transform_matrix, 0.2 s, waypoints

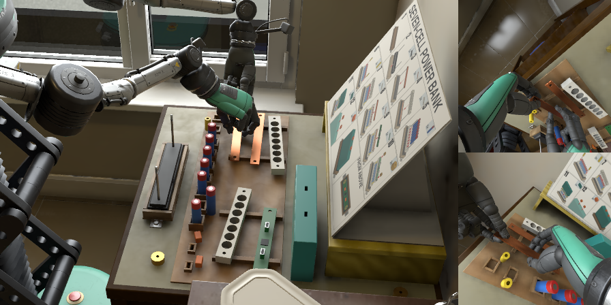R 518 197 832, 4 12 -99, 100 3 4, 16, tips 14 31 124, 24 62 125, 6 62 125, -9 41 58, -21 40 52. L 517 282 840, -7 -91 -40, -2 -40 92, 0, tips 14 -41 125, 23 -56 126, 5 -56 126, -10 -43 55, -22 -42 51. Base. Camera 626 -1024 1714, -8 79 -61, 99 11 0
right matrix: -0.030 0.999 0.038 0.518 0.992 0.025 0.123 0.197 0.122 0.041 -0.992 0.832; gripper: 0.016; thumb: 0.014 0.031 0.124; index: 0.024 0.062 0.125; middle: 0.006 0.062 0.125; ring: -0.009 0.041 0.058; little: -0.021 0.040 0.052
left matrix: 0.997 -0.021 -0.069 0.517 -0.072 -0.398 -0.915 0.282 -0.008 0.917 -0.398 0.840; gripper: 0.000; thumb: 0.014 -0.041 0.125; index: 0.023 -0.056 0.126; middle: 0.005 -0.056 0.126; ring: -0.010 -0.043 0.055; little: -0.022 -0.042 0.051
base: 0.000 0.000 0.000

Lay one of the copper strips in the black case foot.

right matrix: -0.030 0.999 0.038 0.518 0.992 0.025 0.124 0.197 0.123 0.041 -0.992 0.832; gripper: 0.001; thumb: 0.016 0.040 0.122; index: 0.023 0.059 0.124; middle: 0.006 0.057 0.123; ring: -0.010 0.042 0.057
left matrix: 0.997 -0.021 -0.069 0.517 -0.071 -0.398 -0.914 0.282 -0.009 0.917 -0.399 0.840; gripper: 0.002; thumb: 0.015 -0.040 0.124; index: 0.023 -0.058 0.125; middle: 0.004 -0.058 0.126; ring: -0.010 -0.043 0.056
